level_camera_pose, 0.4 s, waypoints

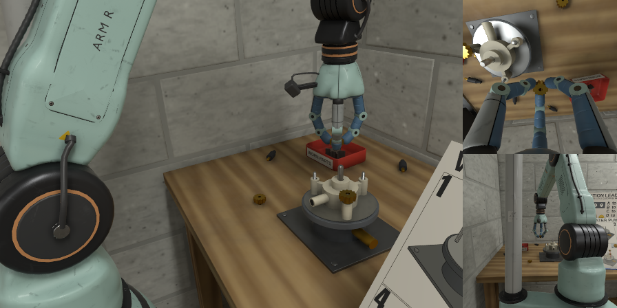R 177 281 632, 1 100 1, 26 -1 97, 19, tips 0 -16 146, 15 9 146, -16 9 146. Base. Camera 421, -4 42 91, 100 9 0
R544570408501600501526499597019t500500500i500500500m500500500 B500500500

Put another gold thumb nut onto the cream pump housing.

R551567392501600500449500586004t500520489i475484482m523486485
